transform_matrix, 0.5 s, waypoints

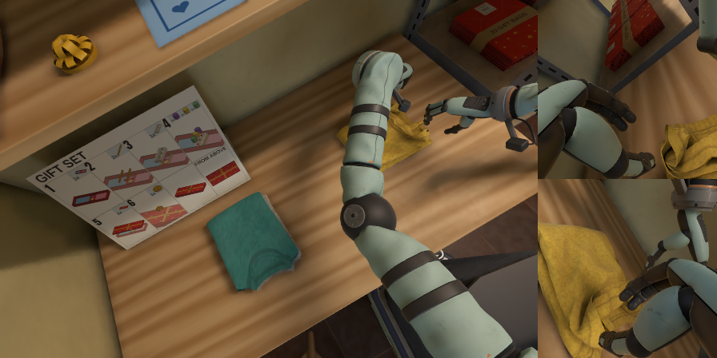R 521 -27 93, 12 7 -99, 83 54 14, 36, tips 13 15 104, 18 64 105, 4 64 105. L 655 9 95, 6 -13 -99, -41 90 -14, 36, tips 13 -15 104, 18 -64 105, 3 -64 105. Base. Camera 328 389 655, 39 3 -92, -35 -92 -17
right matrix: -0.549 0.827 0.117 0.521 0.836 0.544 0.074 -0.027 -0.003 0.139 -0.990 0.093; gripper: 0.036; thumb: 0.013 0.015 0.104; index: 0.018 0.064 0.105; middle: 0.004 0.064 0.105
left matrix: -0.909 -0.411 0.061 0.655 -0.416 0.901 -0.125 0.009 -0.003 -0.139 -0.990 0.095; gripper: 0.036; thumb: 0.013 -0.015 0.104; index: 0.018 -0.064 0.105; middle: 0.003 -0.064 0.105
base: 0.000 0.000 0.000

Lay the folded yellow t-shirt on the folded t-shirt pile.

right matrix: -0.550 0.827 0.117 0.521 0.835 0.545 0.074 -0.028 -0.003 0.139 -0.990 0.093; gripper: 0.037
left matrix: -0.909 -0.411 0.061 0.655 -0.416 0.901 -0.124 0.009 -0.004 -0.138 -0.990 0.095; thumb: 0.013 -0.014 0.104
base: -0.010 0.056 -0.036
